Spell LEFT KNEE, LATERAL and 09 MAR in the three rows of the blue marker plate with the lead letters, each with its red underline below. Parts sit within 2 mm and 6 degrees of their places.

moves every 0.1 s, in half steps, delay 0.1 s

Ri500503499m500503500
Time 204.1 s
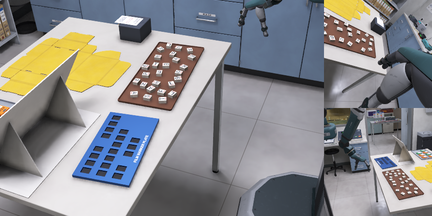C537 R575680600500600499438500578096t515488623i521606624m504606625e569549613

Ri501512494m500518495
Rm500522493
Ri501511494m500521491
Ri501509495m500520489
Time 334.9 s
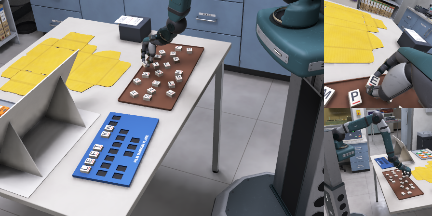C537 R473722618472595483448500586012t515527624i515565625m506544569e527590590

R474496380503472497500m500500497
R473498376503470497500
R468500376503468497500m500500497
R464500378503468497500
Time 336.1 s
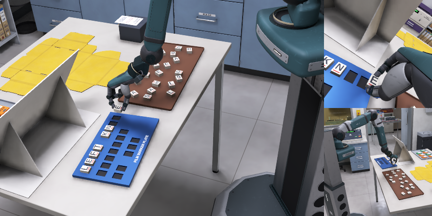C537 R450723544492597479406500534012t515527624i515565625m506545563e511588548

R480510452500490500500
R488506473500494500500
R496502486
R500500496
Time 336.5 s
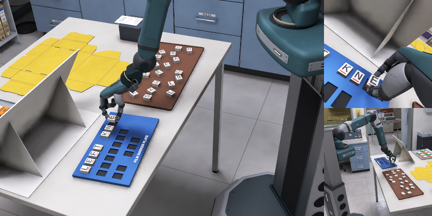C537 R446724535494598479404500527012t515527624i515565625m506545563e510592542

hold
hold
R500508500
R501514502
R501512502
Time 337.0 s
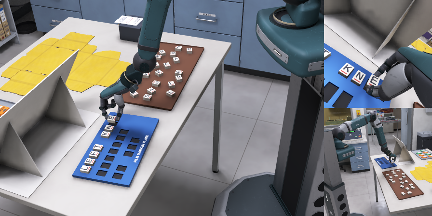C537 R446725535494598479404500527012t515527624i515565625m506545563e510592542

R500508500
R500510500
R500510500
R500506500
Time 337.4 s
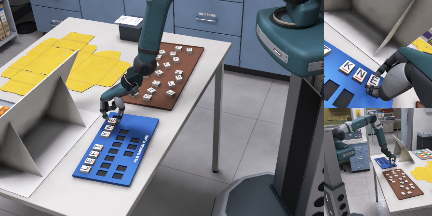C537 R446728535494598479404500527012t515527624i515565625m506545563e509594542

hold
hold
Rt500506499i500494499
Rt500499500i500499500
Rt500498500i500502500
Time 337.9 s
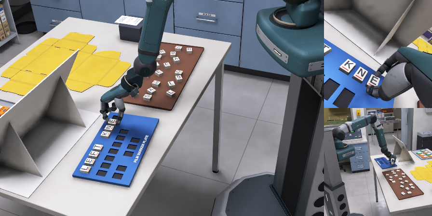C537 R446728535494598479404500527013t515527624i515566625m506545563e509595542

Rt500496500i501504500
Rt500495500i500505500m500499503
Rt500495500i500504500m500499506
hold
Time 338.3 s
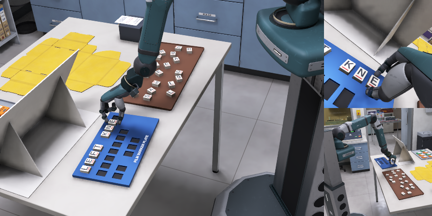C537 R446728535494598479404500527018t515524624i516570626m506544563e509595542

Rm500500506
R500492500t500501500m500500506
R500474500t500501500
R507470515500502500500
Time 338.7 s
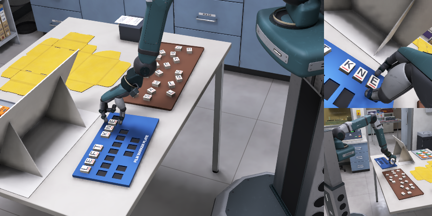C537 R446728535494598479404500527022t515521624i515572626m506543571e509595542

R521480541500508500500m500500501
R536492574500514500500m500500501
R549496603500520500500
R556498619500526500500
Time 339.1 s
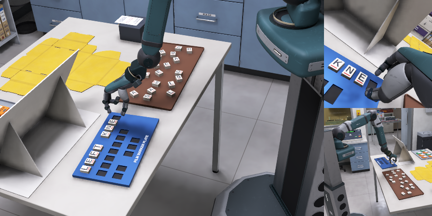C537 R451723543492598480406499533021t515522624i515572626m506543574e511589546

R564500627501528497500
R564500627501528497500
R565500624502528499500
R564500622502528499500
